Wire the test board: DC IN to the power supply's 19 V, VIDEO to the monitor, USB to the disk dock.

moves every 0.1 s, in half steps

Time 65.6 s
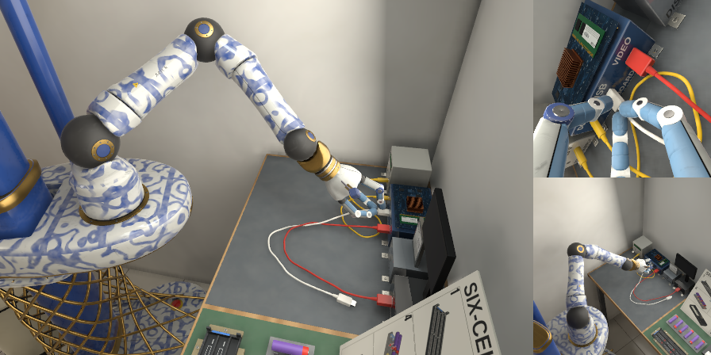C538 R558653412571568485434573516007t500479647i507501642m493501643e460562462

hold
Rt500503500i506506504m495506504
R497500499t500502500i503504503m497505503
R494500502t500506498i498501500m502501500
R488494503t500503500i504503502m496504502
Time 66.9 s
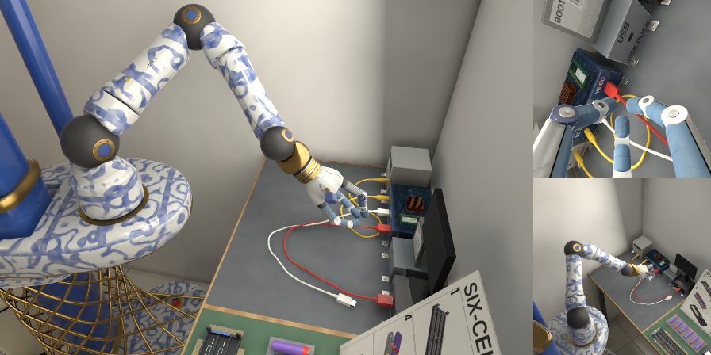C538 R543645396570568478436573522015t500484646i513507647m487508647e456555461

R445506419498514501500e516516495
R444506417498514501500
R445506419499514498500
R445508419499514498500
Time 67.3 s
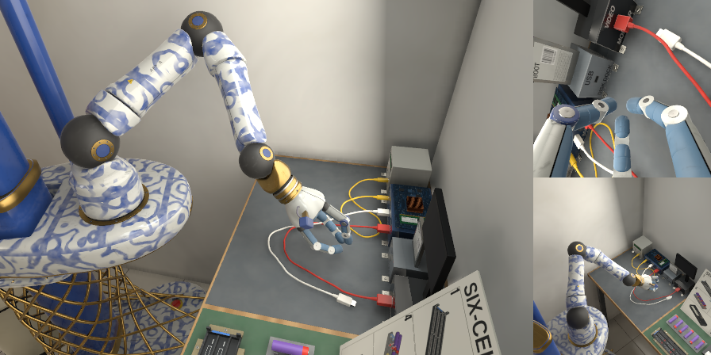C538 R530646378568567470439574528015t500484646i513507647m487508647e461558459

R448510420497514499500
R454516430498512501500
R464520445498510501500
R477518465
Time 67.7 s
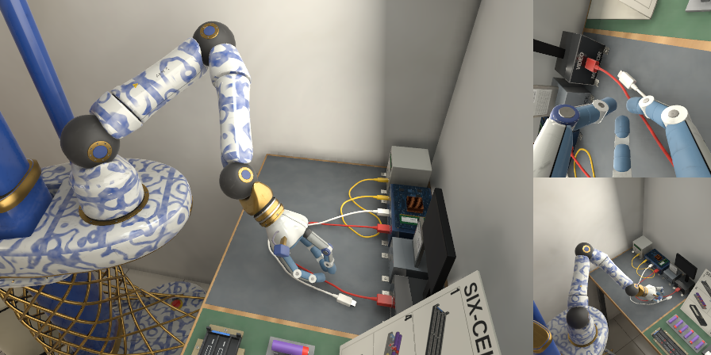C538 R520649363565567464441574532015t500484646i513507647m487508647e467563454

R489514486
R495506496
R499502498
hold
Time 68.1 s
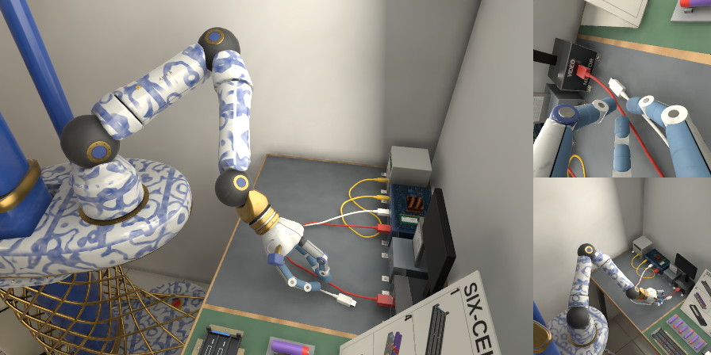C538 R519651361564567463441574533015t500484646i513507647m487508647e469565453

hold
R507502493
R514506484e514514489
R520510475500498500500e521522481
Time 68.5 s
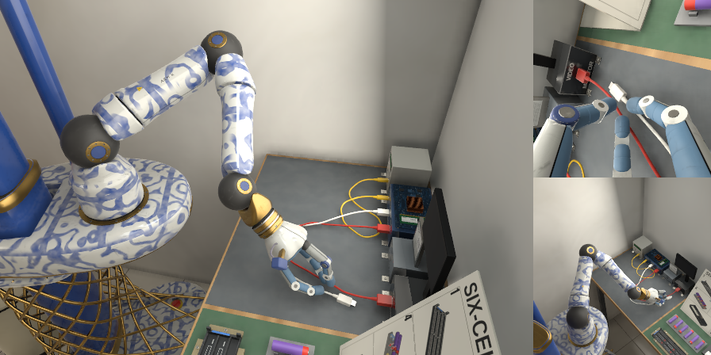C538 R521652359564567463441574532015t500484646i513507647m487508647e470566451

R523512473
R516514480500498500500
R507512493
R504506502
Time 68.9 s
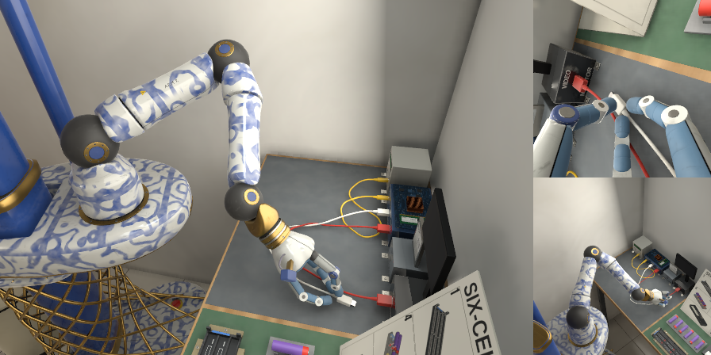C538 R524655356565567464441574532015t500484646i513507647m487508647e474570447

R504502509
R505502511
R505504508
R507510503
